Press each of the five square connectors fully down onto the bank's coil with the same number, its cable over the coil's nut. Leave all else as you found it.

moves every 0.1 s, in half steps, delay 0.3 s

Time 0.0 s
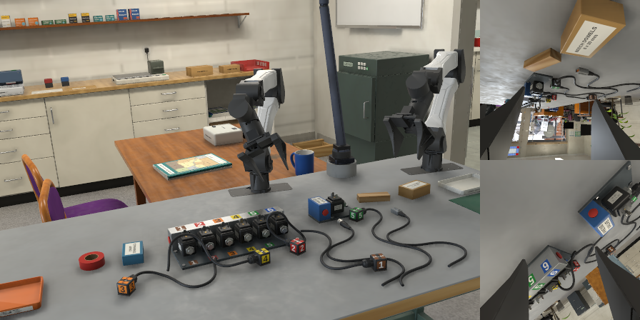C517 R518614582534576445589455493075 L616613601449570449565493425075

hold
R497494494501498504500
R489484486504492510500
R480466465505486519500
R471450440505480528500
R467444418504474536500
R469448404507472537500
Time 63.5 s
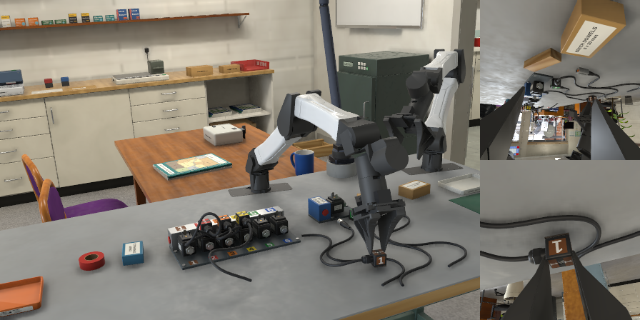C517 R566630491513585449599494514027 L616613601449570450565493425075

R444456526501434504500
R438458527496426501500
R434464528492424499500
R432474528492422499500
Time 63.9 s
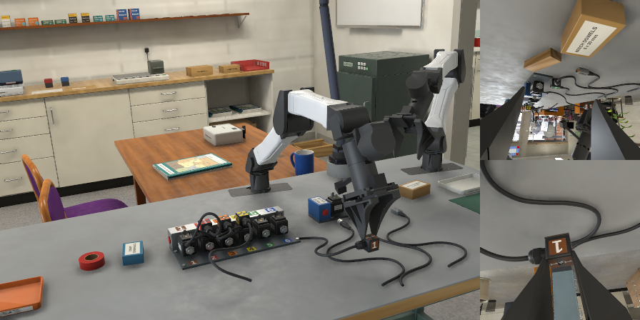C517 R559622494526587459588496547027 L616613601449570449565493425075

R430488529492424499500
R428504529493426497500
R425528535495430497500
R427542537498436498500
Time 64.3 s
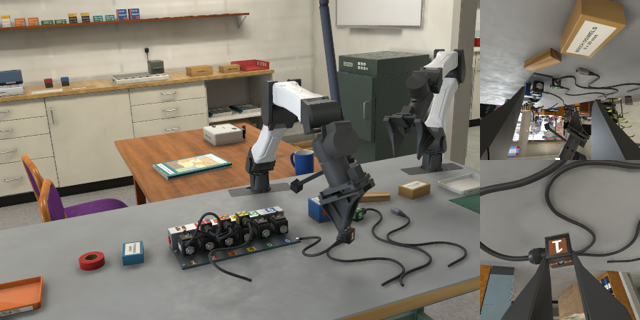C517 R547619499543586474555498584027 L616613601449570450565493425075

R442546528497450496500
R462540515495466495500
R479542510497480496500
R487544508
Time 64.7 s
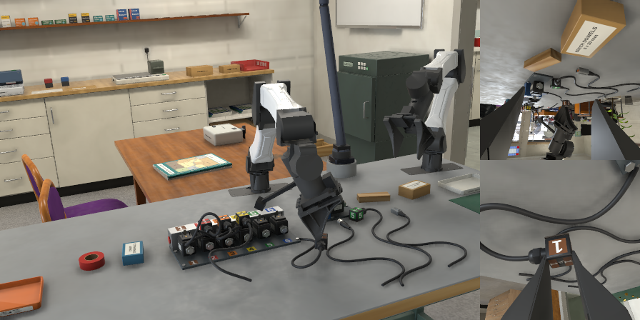C517 R535627505550586492519498598027 L616613601449570450565493425075

R493534505
R494530509504500499500
hold
hold
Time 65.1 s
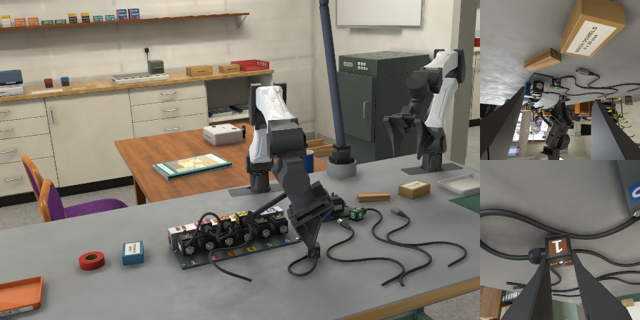C517 R531632504552585493507504600027 L616613601449570450565493425075

R492522524510500500517
hold
hold
R495508509506500501500
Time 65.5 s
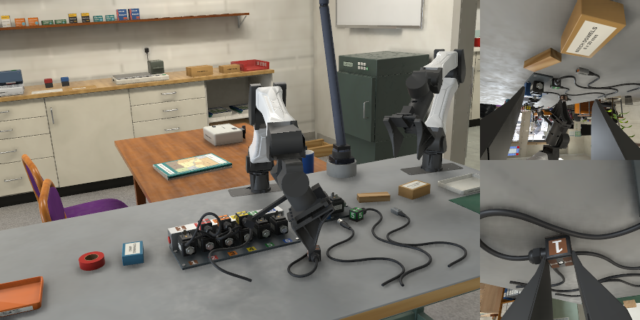C517 R531633504553585492507505600028 L616613601449570450565493425075

R497502505504500501500
R497480492498502500500
R497458480494506501500
R502454486503518506500
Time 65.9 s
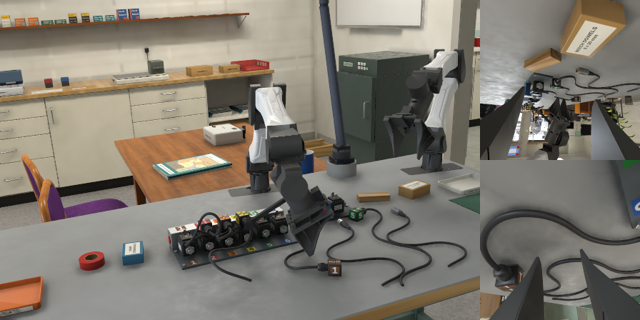C517 R531636507553585496506501600044 L616613601449570450565493425075

R499460496514534512503
R498480502523556518500
R501500506528574521504
R503512508528588521500
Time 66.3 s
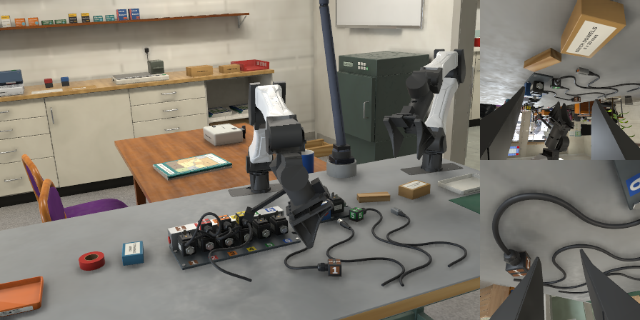C517 R531629505551586492514501599044 L616613601449570450565493425075

R505514505526596520500
R508512499521598517500
R513510494515596516504
R517508491508590513500
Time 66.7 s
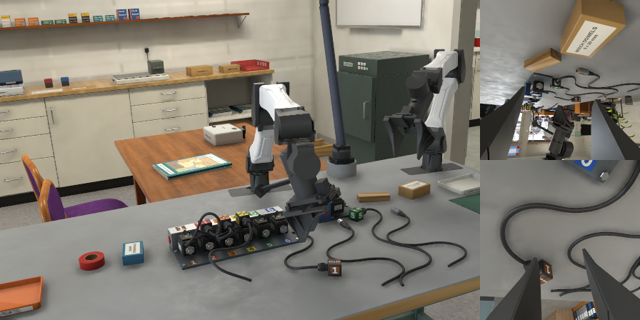C517 R531627506534593486561490579049 L616613601449570450565493425075

R516506489504578511500
R516506485499564508500
R514506485499552506500
R510506490499536504500
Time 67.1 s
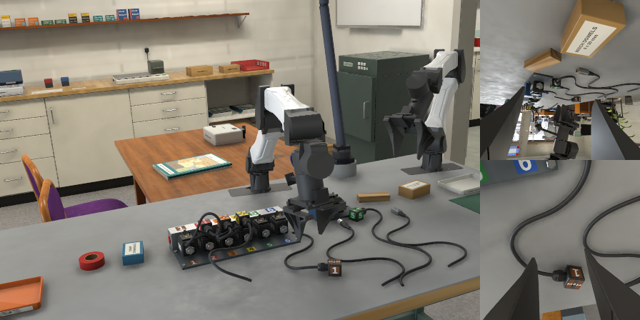C517 R532628506514597480596491528053 L616613601449570450565493425075

R508506490498522502500
R505508495500510502500
hold
R504506497500502502500
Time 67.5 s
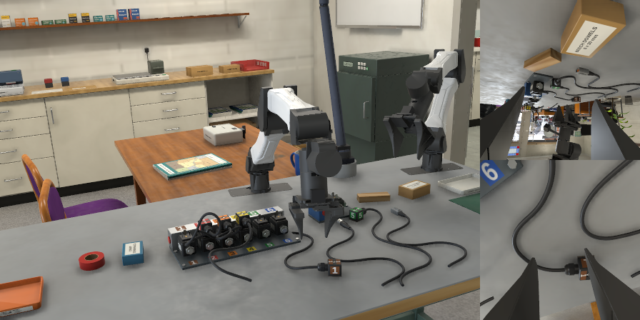C517 R534627504504597476600495496053 L616613601449570450565493425075

R504506497
R506506497500504502500
R512504498502516500500
R518504497504534497500
